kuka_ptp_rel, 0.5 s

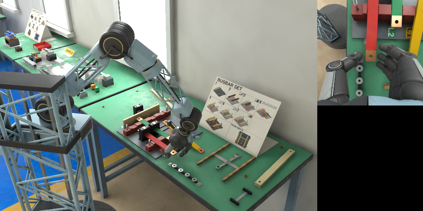R joints 97 42 12 107 11 52 -58, 159 -544 52, 26 35 -90, 80 -60 0, 41, tips 0 -33 176, 30 32 178, 0 31 178, -30 31 178. Torso joints 481. Base. Camera -1123 -823 1066, 84 23 -49, 24 -97 -4

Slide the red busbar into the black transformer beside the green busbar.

GRIP(23.0)
SET_thumb({thumb_x 0.0, thumb_y 7.6, thumb_z -0.1})
SET_index({index_x 0.0, index_y -9.0, index_z 0.1})
SET_middle({middle_x 0.0, middle_y -7.7, middle_z 0.0})
SET_ring({ring_x 0.0, ring_y -7.9, ring_z 0.0})
